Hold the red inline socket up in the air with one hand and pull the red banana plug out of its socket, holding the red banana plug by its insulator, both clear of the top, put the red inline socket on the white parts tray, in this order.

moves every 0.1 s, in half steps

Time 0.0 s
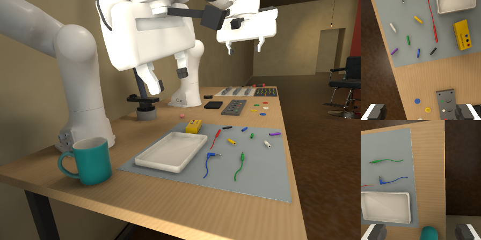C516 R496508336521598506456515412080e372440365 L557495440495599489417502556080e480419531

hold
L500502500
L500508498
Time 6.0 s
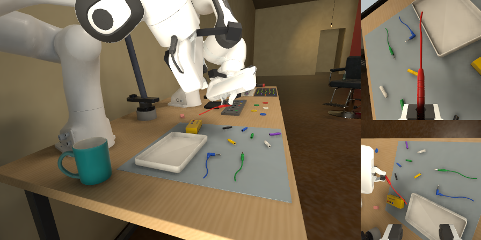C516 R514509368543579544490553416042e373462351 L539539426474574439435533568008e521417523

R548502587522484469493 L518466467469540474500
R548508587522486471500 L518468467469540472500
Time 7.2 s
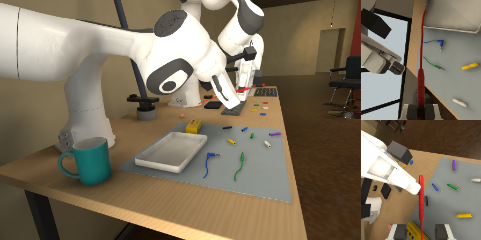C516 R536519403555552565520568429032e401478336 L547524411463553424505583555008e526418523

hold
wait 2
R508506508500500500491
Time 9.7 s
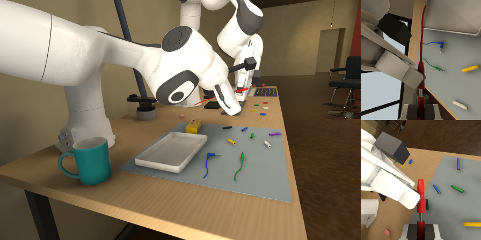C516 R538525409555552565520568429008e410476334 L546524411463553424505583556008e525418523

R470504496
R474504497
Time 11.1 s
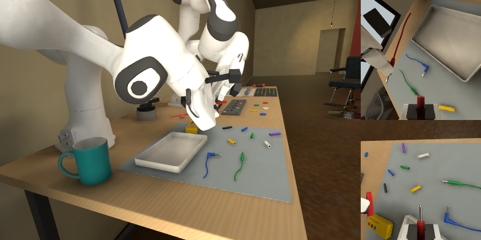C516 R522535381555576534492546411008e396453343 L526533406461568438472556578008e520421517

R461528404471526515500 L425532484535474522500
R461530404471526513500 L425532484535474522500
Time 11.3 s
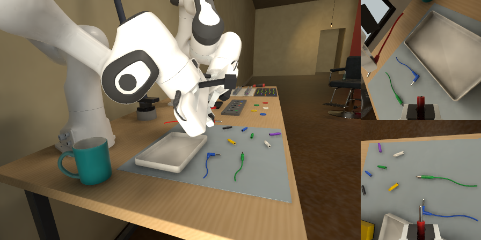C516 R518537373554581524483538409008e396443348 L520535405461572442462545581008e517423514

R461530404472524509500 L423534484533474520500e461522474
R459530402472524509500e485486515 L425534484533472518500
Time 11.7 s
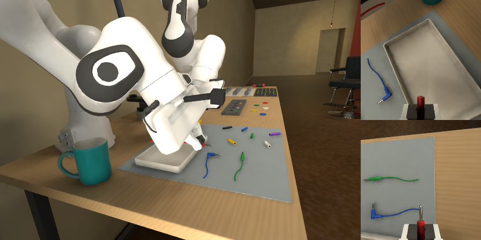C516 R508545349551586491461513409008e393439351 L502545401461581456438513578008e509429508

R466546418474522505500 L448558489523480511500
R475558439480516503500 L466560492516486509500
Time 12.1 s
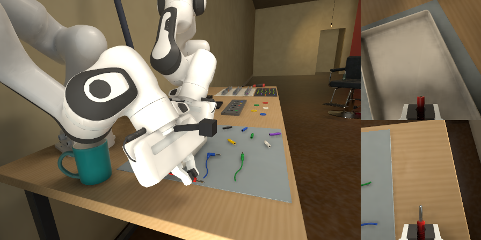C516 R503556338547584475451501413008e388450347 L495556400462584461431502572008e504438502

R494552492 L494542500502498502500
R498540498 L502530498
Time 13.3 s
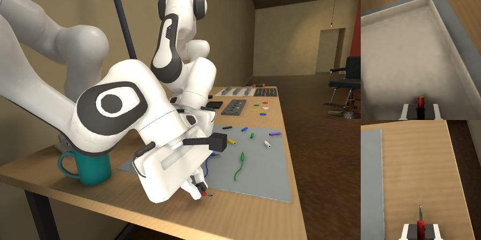C516 R508562334547584473450500414008e391457343 L494563400461584462430500571008e505443499

R541510488 L498504500
R533514490 L500504500500498500500
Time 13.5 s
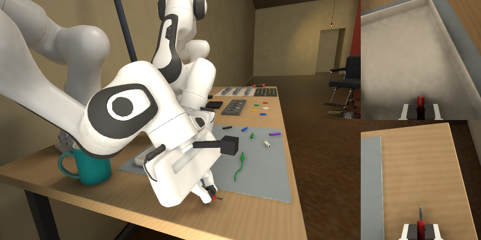C516 R513564333547584473449500414008e395459341 L494563400461584462430500571008e505443499

R520514495500500500500
R510510499 L500502500
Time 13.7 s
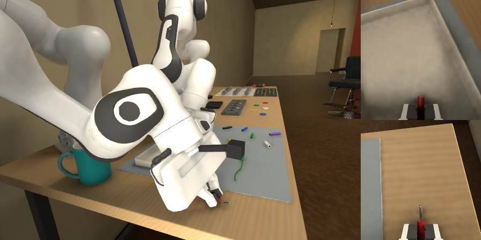C516 R514565332547584473449500414008e397461340 L494564400462584461429500571008e505443499

R504506498
hold
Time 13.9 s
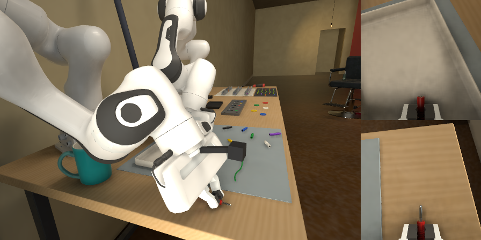C516 R515566332547584473449500414008e397462339 L494564400462584461429500571008e505443499

hold
R500500502500500500516 L500500500502500500516
hold
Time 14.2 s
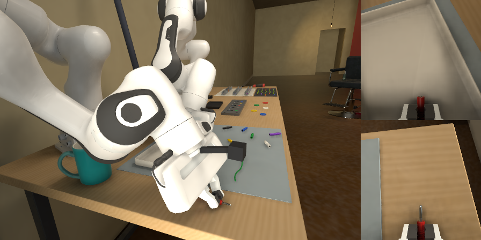C516 R515566332547584472449500414008e397462339 L494564400462584462429500571008e504443499

R500500500
hold
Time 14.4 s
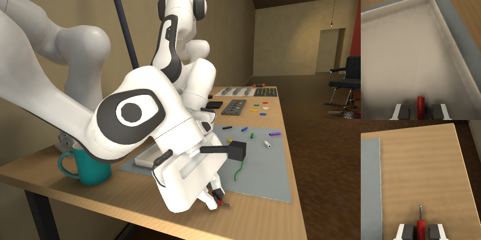C516 R515566332547584473449500414023e397462339 L494564400461584462429500571024e504443499

hold
hold
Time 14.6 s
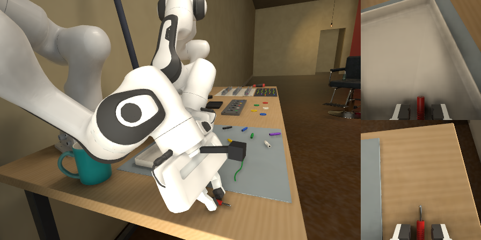C516 R515566332547584473449500414024e397462339 L494564400462584462429500571024e504443499

R500498500 L500498500
R500486500 L500486500
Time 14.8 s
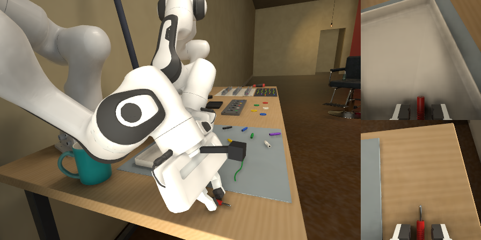C516 R515565332547584473449500414024e397462339 L494564400462584462429500571024e504443499

R498470500500500500540 L500468500500500500540
R496450502500500500540 L502448502498500500540
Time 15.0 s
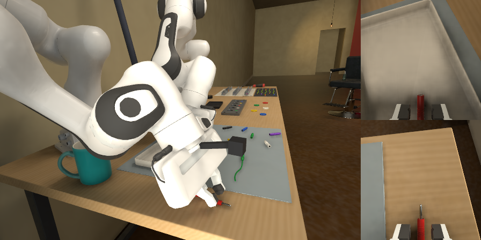C516 R515563332547584473449500414024e397459340 L494562400461584462429500571024e504441500

R492434504500500500540 L506434506500500500540
R492422506500498500540 L510422508500500500537
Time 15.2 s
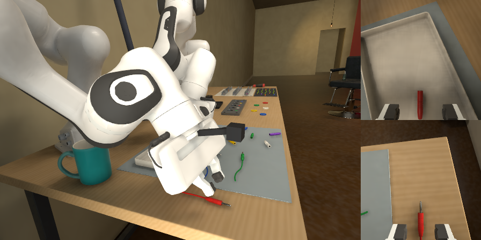C516 R514555333547584472449500414039e396453343 L495553400461584461429500571057e504436503

R490422505500500500540 L510420508
R492434506500500500526e486446535 L508434506
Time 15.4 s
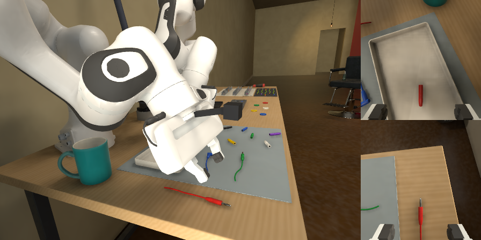C516 R513546333547584472450500414068e395444348 L496544401461584461429500571079e505430508

R494452504 L504452504
R498476502 L502476504
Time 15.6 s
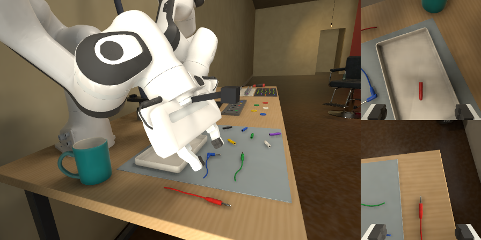C516 R512542334547584473449500414080e393440351 L496540402462584461429500571079e505427511

hold
hold
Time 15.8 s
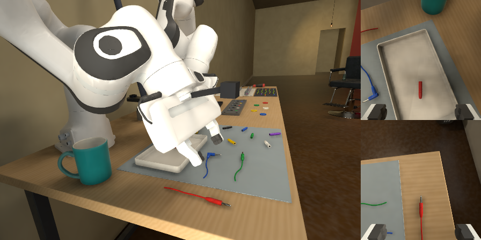C516 R512540334547584473450500414080e393439351 L496538402461584461429500571079e505426511

R500500500
hold
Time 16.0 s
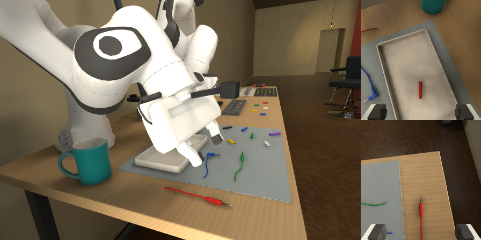C516 R512540334547584473450500414080e393439351 L496538402461584461429500571079e505426511

hold
hold
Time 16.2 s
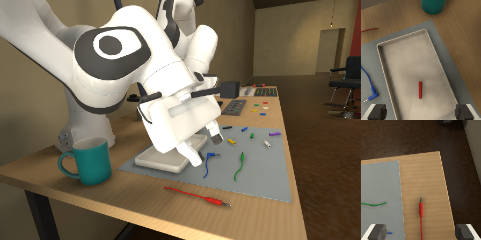C516 R512540334547584473450500414080e393439351 L496538402461584461429500571079e505426511

hold
hold
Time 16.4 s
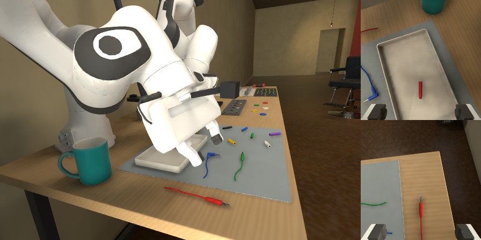C516 R512540334547584473450500414080e393439351 L496538402461584461429500571079e505426511

hold
hold
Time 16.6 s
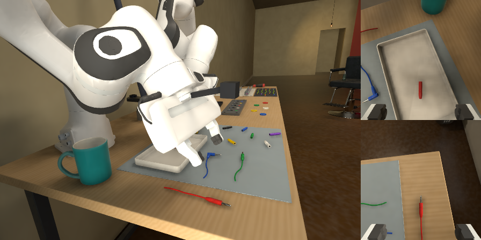C516 R512540334547584473450500414080e393439351 L496538402461584461429500571079e505426511

done
